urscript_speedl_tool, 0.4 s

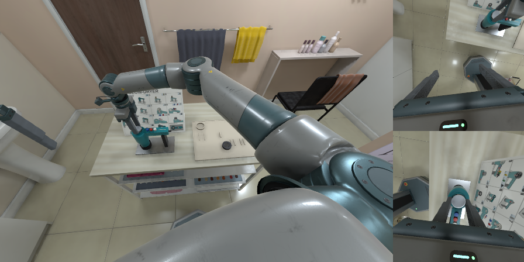R -323 550 450, 0 100 0, -7 0 100, 44. L -463 308 165, 0 100 0, 91 0 41, 128. Base. Head -24 52. Camera 1582, 0 79 62, 100 0 0

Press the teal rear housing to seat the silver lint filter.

speedl(in_tool([0.000, -0.001, 0.017, 0.00, 0.00, 0.00]), a=5) # right
rq_move(187) # right
speedl(in_tool([0.000, 0.000, 0.000, 0.00, 0.00, 0.00]), a=5) # left
rq_move(0) # left
set_base([0.000, 0.000, 0.000])
set_head([0.00, 0.00])
